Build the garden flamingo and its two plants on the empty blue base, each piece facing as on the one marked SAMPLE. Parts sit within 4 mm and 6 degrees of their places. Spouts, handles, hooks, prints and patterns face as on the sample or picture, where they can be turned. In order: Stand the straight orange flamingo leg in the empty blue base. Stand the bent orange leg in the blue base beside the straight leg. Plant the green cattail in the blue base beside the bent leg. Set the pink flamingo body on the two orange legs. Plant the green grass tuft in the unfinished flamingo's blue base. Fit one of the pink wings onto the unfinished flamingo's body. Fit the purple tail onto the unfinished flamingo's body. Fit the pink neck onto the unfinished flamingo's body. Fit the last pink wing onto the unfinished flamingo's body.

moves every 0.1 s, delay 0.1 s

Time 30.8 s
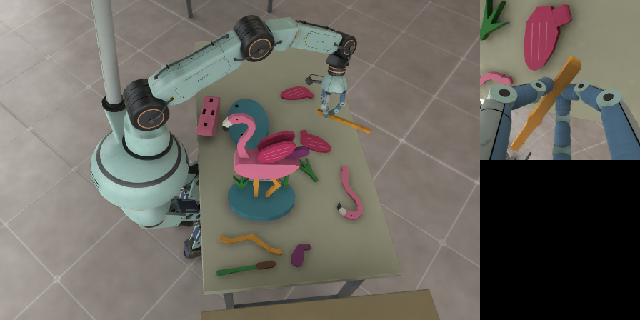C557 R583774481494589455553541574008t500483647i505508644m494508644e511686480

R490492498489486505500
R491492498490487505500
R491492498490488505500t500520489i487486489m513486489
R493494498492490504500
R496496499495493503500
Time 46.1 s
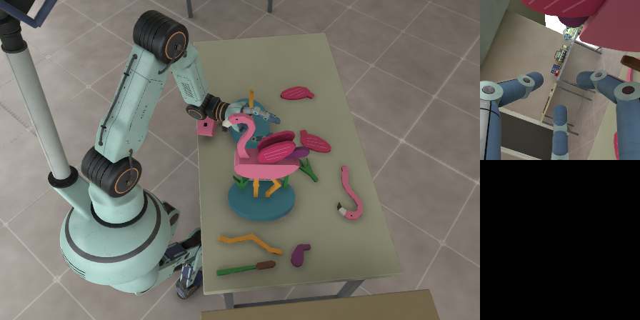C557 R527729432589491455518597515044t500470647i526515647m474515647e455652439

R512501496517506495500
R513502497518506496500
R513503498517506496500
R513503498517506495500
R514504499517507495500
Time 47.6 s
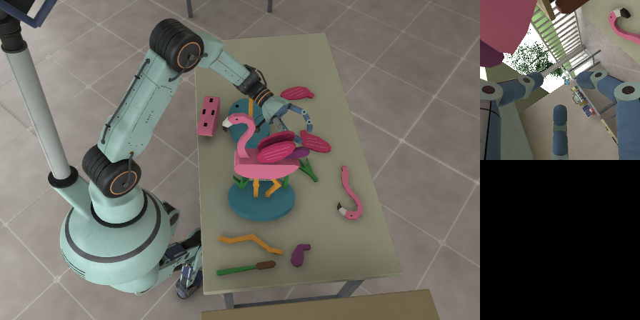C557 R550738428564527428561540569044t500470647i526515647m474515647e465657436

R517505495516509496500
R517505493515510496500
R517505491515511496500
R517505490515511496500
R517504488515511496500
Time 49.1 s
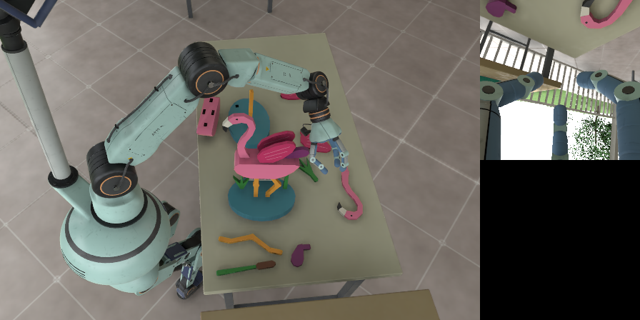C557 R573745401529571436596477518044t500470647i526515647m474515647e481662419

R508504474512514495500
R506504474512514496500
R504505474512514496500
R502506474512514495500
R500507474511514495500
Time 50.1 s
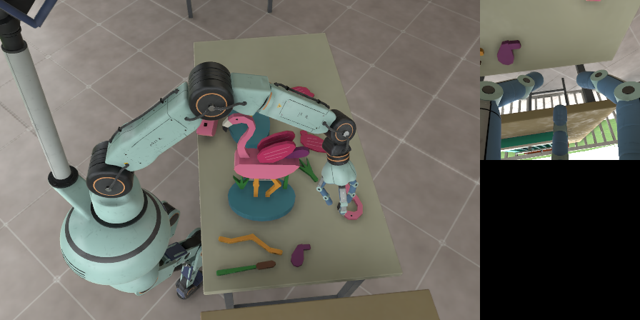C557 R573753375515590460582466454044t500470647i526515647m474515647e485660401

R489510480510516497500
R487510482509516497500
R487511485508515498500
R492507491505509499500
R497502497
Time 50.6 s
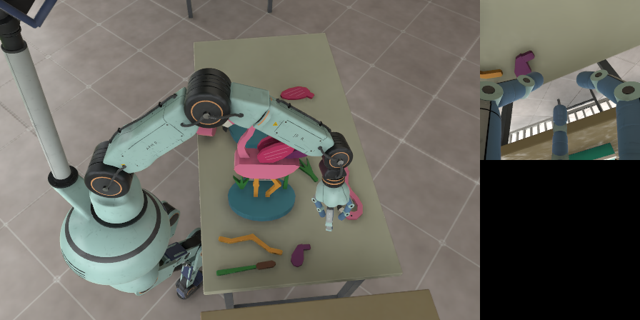C557 R567759367510595470564471429044t500470647i526515647m474515647e484658395

hold
R500500501500500500500
R499501499501501500500
R493505494503507499500
R486510489506514498500
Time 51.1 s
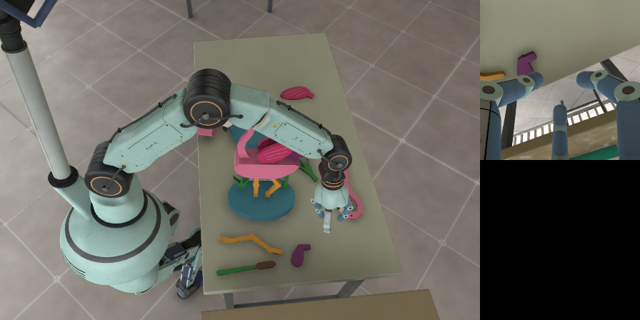C557 R565759366509596472561472426044t500470647i526515647m474515647e484658394

R482513487508517498500
R480513489508517498500
R479513490507517498500
R479513491507517499500
R477513491507518499500
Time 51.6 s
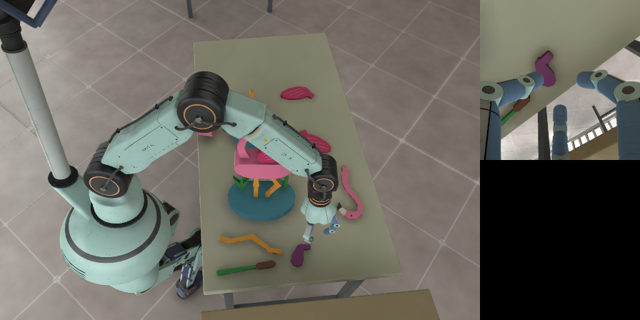C557 R554767361506598483532482407044t500470647i526515647m474515647e482655389

R476513492506518499500
R475514494506518500500
R475514494506518500500
R474514495505518500500
R473514496504518501500
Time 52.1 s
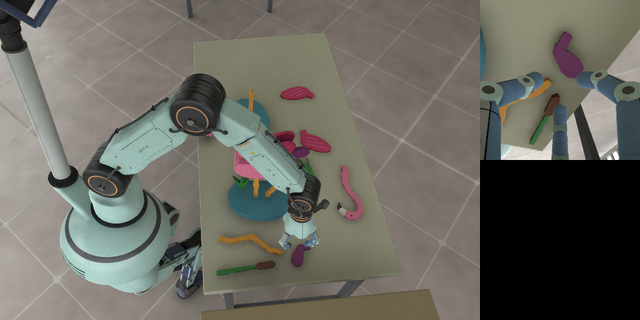C557 R540774358504600493498493400044t500470647i526515647m474515647e479653386

R472514497504518501500
R472515498504518501500
R472517498504517502500
R474520499503515502500
R484520500501510501500
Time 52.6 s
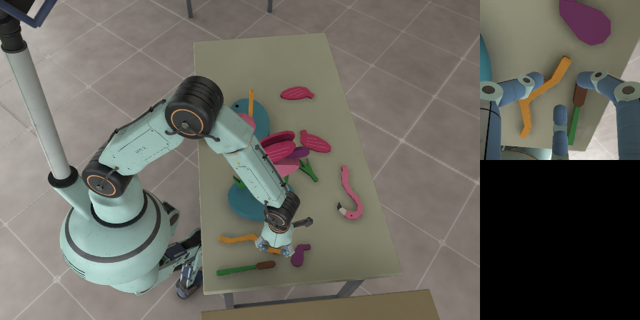C557 R525784357500600499467500406044t500470647i526515647m474515647e479652383

R494518500
R499512500
hold
hold
hold
R503504499
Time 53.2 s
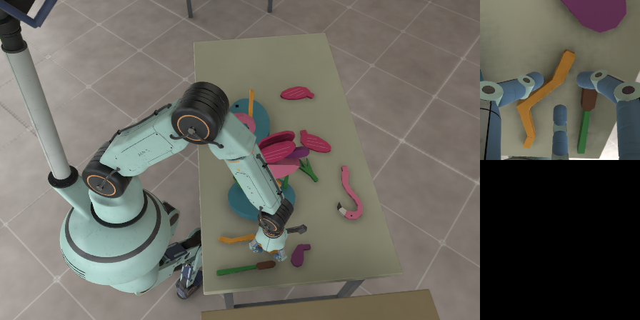C557 R524789357500600499463499407044t500470647i526515647m474515647e481655382

R505509498
R503511499
R501510499
R501508500
R501505500
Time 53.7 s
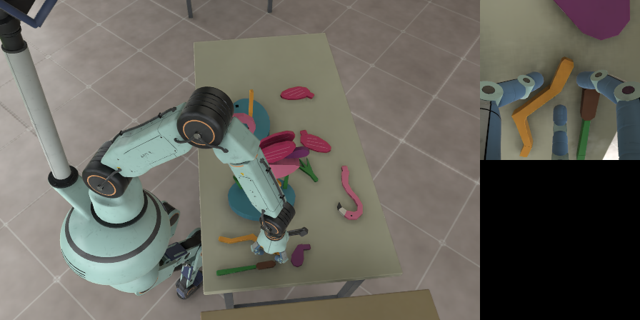C557 R525793356500600500463499407044t500470647i526515647m474515647e484658381

R500502500501500500500
hold
hold
hold
Rt500505500i496498500m504497500
hold
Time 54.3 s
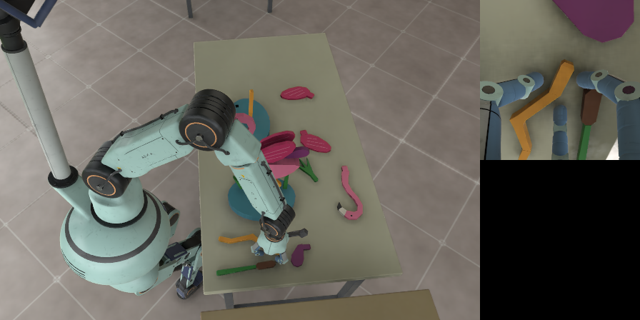C557 R525794356500600500463500407044t500470647i526515646m474515647e485659380

Rt500505500i496498500m504497500
Rt500505500i496498500m504498500
Rt500505500i496498500m504498500
Rt500505500i496498500m504498500
Rt500505500i496498500m504498500
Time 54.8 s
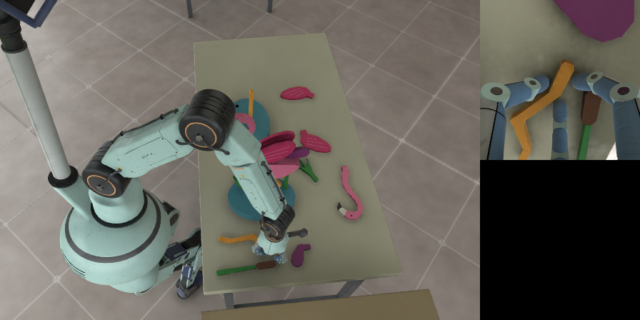C557 R525794356500600500463500407029t500479647i521512646m480511647e485659380

Rt500505500i496498500m504498500
Rt500505500i496498500m504498500
Rt500505500i496498500m504497500
Rt500500499i501500500m504497500
Rt500505498i495497498m505497498
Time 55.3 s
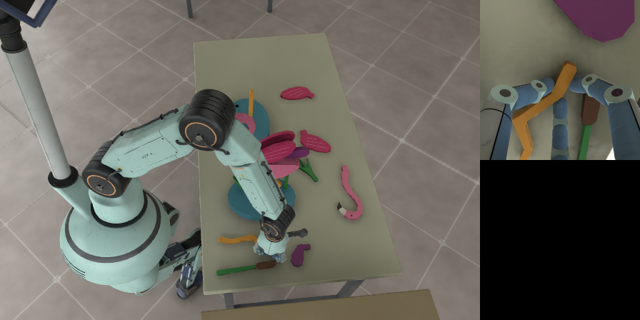C557 R525794356500600500463500407019t500484647i516510647m485509647e485659380

Rt500514493i483490491m516490490
Rt500523487i473484482m525485481
Rt500523486m524484481
R500497500t500519490i491487492m513487490
R500494500i497487495m509486492
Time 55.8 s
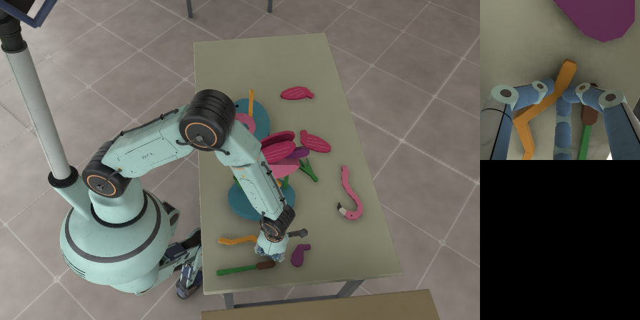C557 R525794356500600500463500407007t500485646i503509641m495509642e484658380

R500489500t500520489i500486496m506485493
R500486500t500521488i500485496
R500487500
R500488500t500522487i501485496m505484493
R500493500
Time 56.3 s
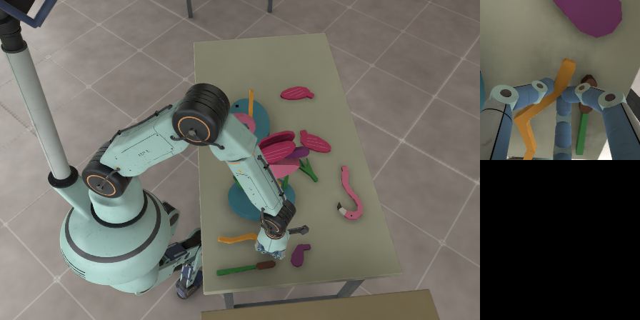C557 R525787356500600500463500407007t500485647i504509642m495508643e481654381

Rt500523486i502484496m504484493
hold
Rt500522487i503484497m503483494
R501498500500499500500
R505491501499497500500i504484497m502483494
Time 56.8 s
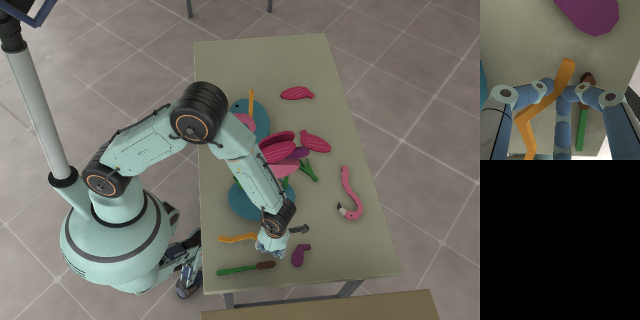C557 R525787356500600500464500407007t500484647i505508642m494508643e480654382

R510484503499494500500
R518480505499488500500
R524479507499483500500
R526480508498482501500
R526481509497482501500
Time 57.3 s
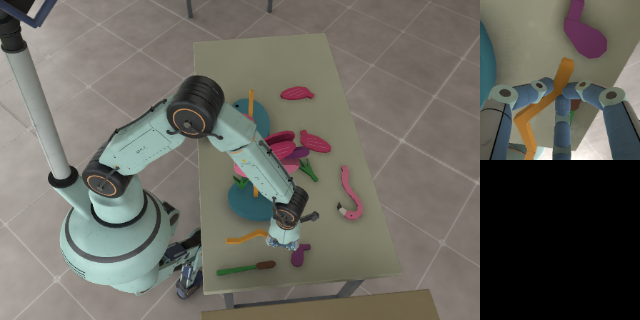C557 R535776359500600498487498401008t500484647i508507643m494507643e479652385

R525481509496481501500t500523486i499485496m502483494
R524482509496481501500
R523483509496481501500t500524485
R522484509496482501500
R521484509495482502500
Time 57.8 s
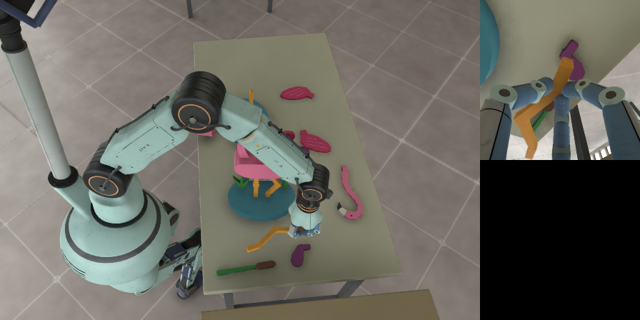C557 R548766363499599490522490403008t500484647i509506643m494507643e481654389

R520485510494482502500t500524486m502484495
R519485511494482502500
R518485511494482502500
R516486510493483502500
R516487511493483503500
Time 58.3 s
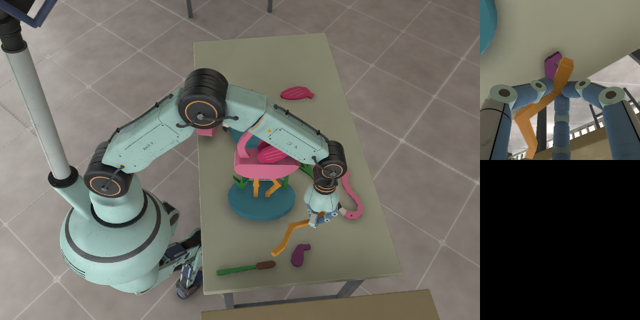C557 R558759368500598479551482416008t500484647i508506644m493507644e482656393

R515488511493483503500t500525485
R515488511492483503500
R513490512491483503500
R512491512491483504500
R510493512491484504500
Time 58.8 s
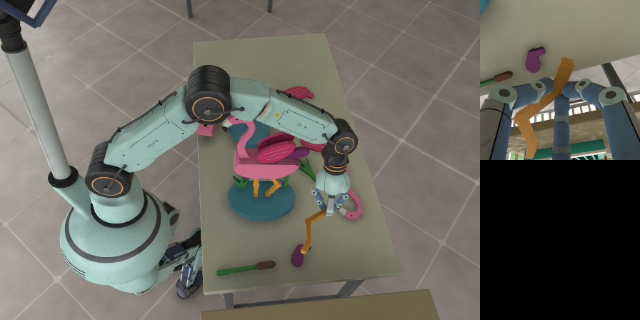C557 R567752374503593464578475443008t500484647i508506644m493507644e485659399

R510494512491484504500
R508495513490484504500
R508497514490485504500
R506498514490485505500
R505499514490485505500
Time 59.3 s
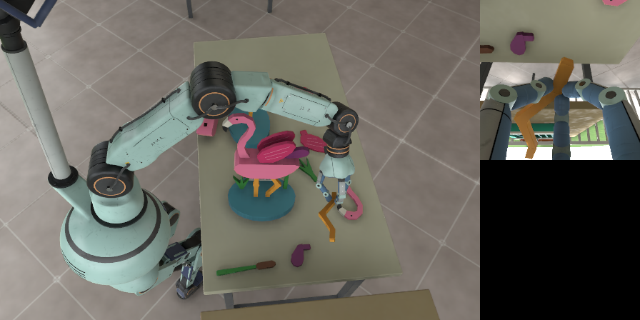C557 R571749381508586449593475473008t500484647i508506644m493507644e486663406

R504499515490485505500
R502500516490485505500
R501501517490485506500
R500501517490485506500
R499501518489485506500
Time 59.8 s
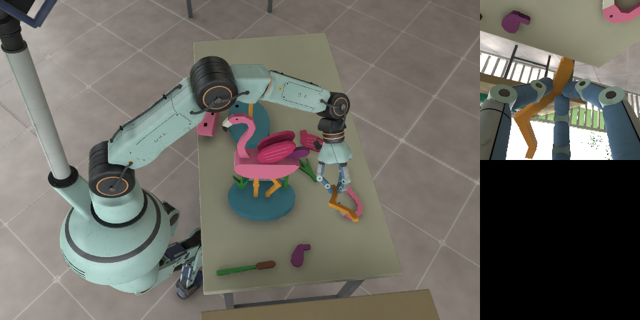C557 R573749389515576437599484505008t500484647i509506644m493507644e486665413

R498501519489485506500
R497501519490486506500
R495501519490486507500
R493500520489486507500
R492499521489486507500
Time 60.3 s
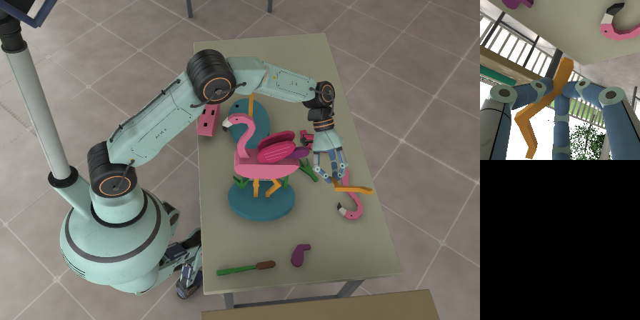C557 R571749400525565428594501533008t500484647i509506644m493507644e484666421

R492498522489486507500
R490498522489486507500
R489496522489487507500
R487495521488487507500
R486493521488487506500
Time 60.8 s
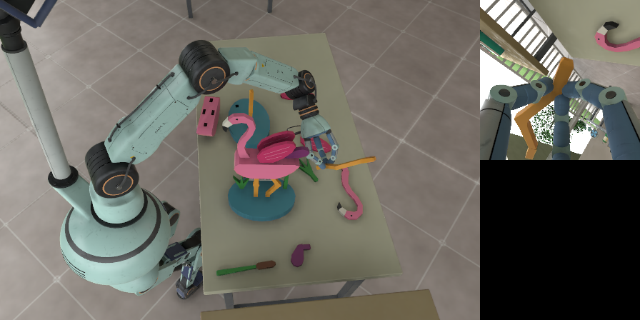C557 R567747411535555424583520552008t500484647i509506644m493507644e480665427

R485491522488487506500
R483490522488488506500
R482489522487488507500m501484494
R481486522486488506500
R480485521486488506500
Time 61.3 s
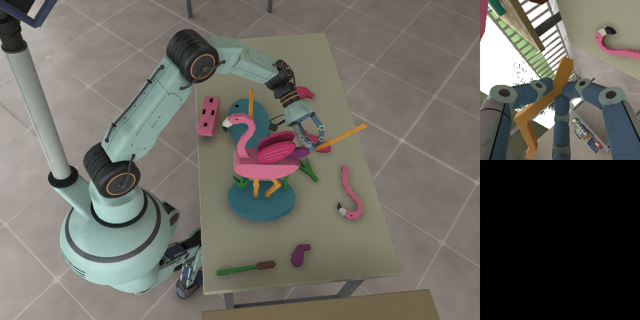C557 R559742423547542423564543563008t500484647i509506644m493507644e473662433

R480484521487488506500
R479483520486489505500
R478483519486489505500
R478482519486489505500
R478481518485489504500
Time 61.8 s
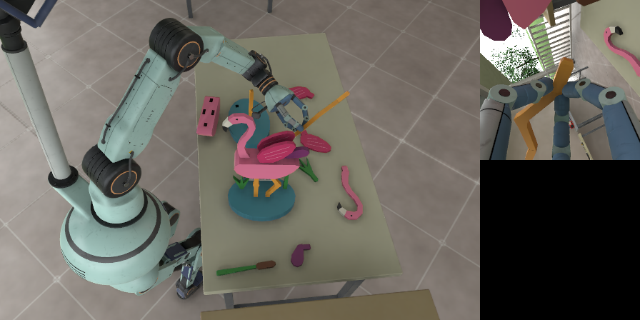C557 R546731436562527426542568560008t500484647i508506644m493507643e462655438

R478481517485489504500
R479482517485490504500
R479483516485490503500
R479483515484490503500
R479483514484490503500
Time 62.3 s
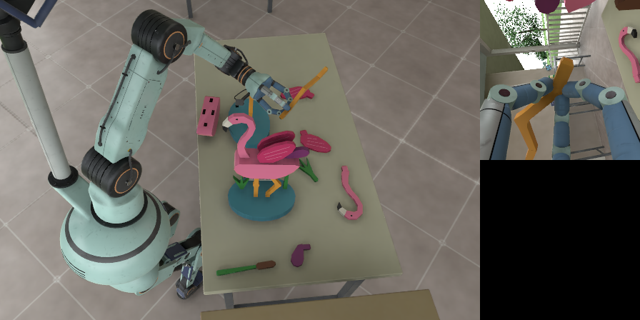C557 R536722444574514434527584547008t500484647i508506644m493507643e454651438

R480484514484491503500
R480485514484491503500
R481487514484491503500
R483488513484491503500
R484490513483491502500m501485495
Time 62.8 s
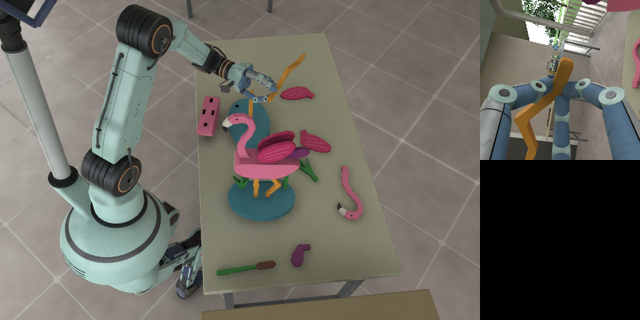C557 R525712454585500448513597520008t500484647i508506644m493507643e445646438

R485492513483492502500
R486494513483492503500
R487496513483492503500
R489498512483493503500
R490500513483493503500
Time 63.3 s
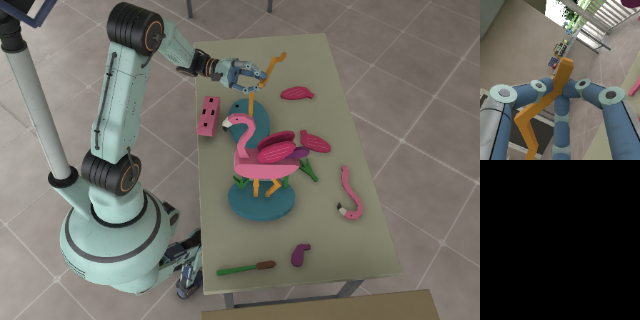C557 R518709461592491463506599489008t500484647i509506644m493507643e441645438

R491501513483493503500t500526484i497485494m502484494
R491503513483493503500t500525485i498486495m500484495
R492505513483493503500i497485494m502484494
R494507513483493503500t500527482i494483492m505482492
R494508514482493503500t500525484i497485494m502484494
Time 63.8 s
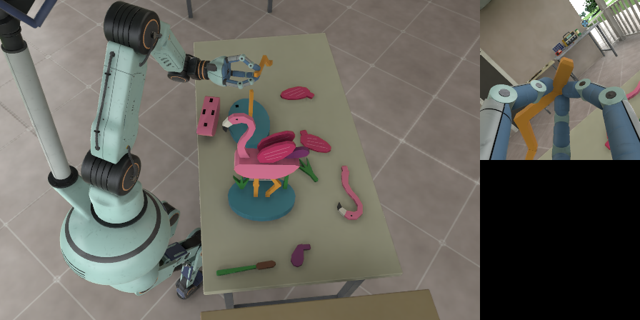C557 R514711469597487479503591459008t500484646i508506643m493507643e440645439

R494508512483494502500t500527483i495483492m504482492
R497505507490497501500t500529481i492482490m507480490
Rt500528482i494483492m505481492
R500500500t500523487i498486496m500485496
hold
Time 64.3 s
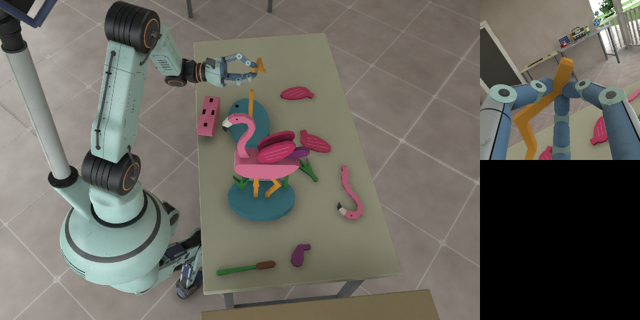C557 R512713473598487486503583445008t500484646i508506643m493507643e439646441

R499501501499499500500i498486495
R498505506493497501500t500525485
R496510510486495502500
R495513512482494502500
R495514513482494502500i497485494m502484494
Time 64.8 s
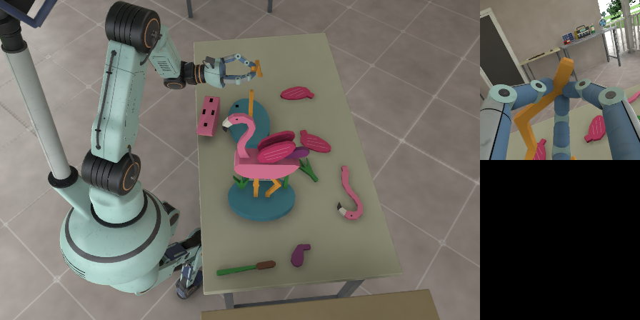C557 R511717477599488495505572431008t500484646i508507644m493507644e439647442

R495516513482494502500t500528483i494483492m505482492
R496517512482494502500t500529481i492482490m507480490
R496518512482494502500t500524486i498485495m501484495
R496519511482494501500t500525484i496484493m503483493
R496521511482494501500t500528482i493483491m506481491
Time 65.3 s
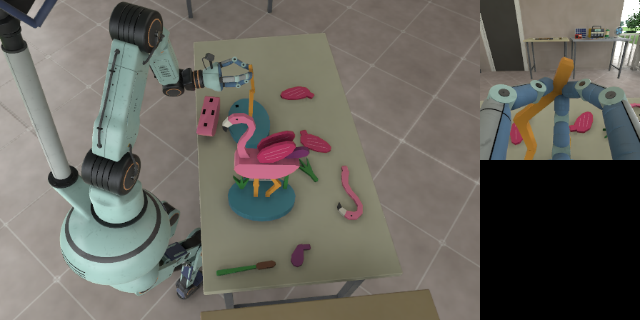C557 R509727484599493509512545411008t500484646i508506644m493507643e440651447

R496524510482494502500t500523486i498486495m501485495
R496526510482494501500t500524485i497485494m502484494
R497528508484495501500t500523486i498486495m501485495
R498526505490497501500t500524485
R499521503495498501500
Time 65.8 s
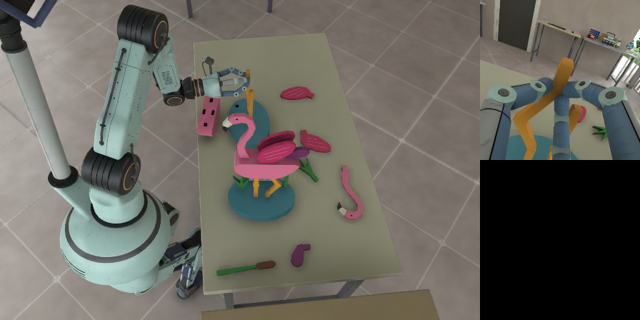C557 R507741489598499519519518404008t500484646i508506643m493506643e442658453

R500512501
hold
R500500499500500500500
hold
R500500500
R500502500501501501500
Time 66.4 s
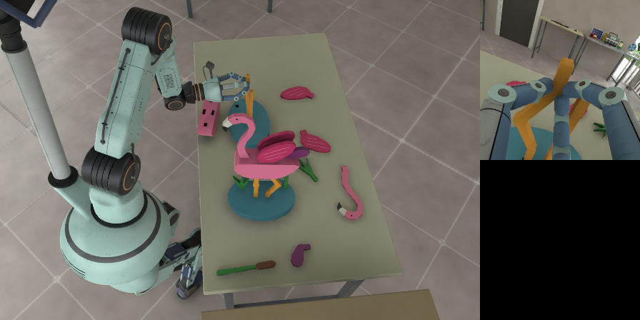C557 R507744489598500520520517403008t500484646i508506643m493506643e443660455

R501505499501501502500
R501506499
R500506499501500501500
R500505500
R500505500
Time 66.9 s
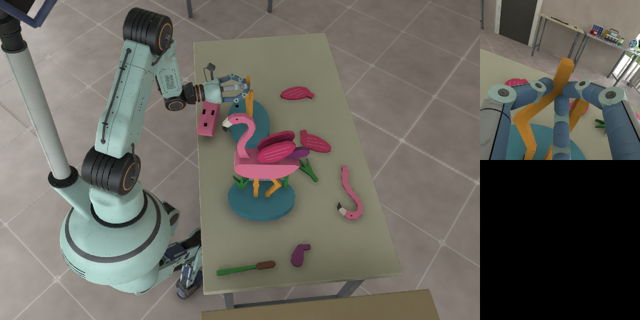C557 R507747489598502519519519404008t500484646i508506643m493506643e444662456

R500504500
R500504500
Rt500527484i495484493m503483494
Rt500529481i492483491m505482492
Rt500530480i489481488m507480489
